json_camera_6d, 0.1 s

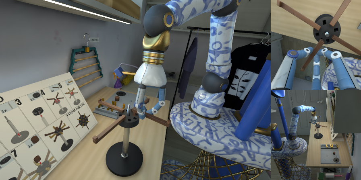R 31 69 381, -11 96 28, 55 -17 81, 7, tips 0 -17 147, 6 6 143, -6 6 143. Base. Camera 1316, 9 -91 -41
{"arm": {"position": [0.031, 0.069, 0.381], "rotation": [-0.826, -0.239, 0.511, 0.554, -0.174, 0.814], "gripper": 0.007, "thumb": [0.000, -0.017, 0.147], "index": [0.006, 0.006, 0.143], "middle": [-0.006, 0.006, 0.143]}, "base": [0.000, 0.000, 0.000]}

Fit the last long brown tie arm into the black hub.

{"arm": {"position": [0.031, 0.070, 0.380], "rotation": [-0.828, -0.239, 0.507, 0.551, -0.179, 0.815], "gripper": 0.000, "thumb": [0.000, -0.007, 0.142], "index": [0.001, 0.001, 0.140], "middle": [-0.002, 0.001, 0.140]}, "base": [0.000, 0.000, 0.000]}
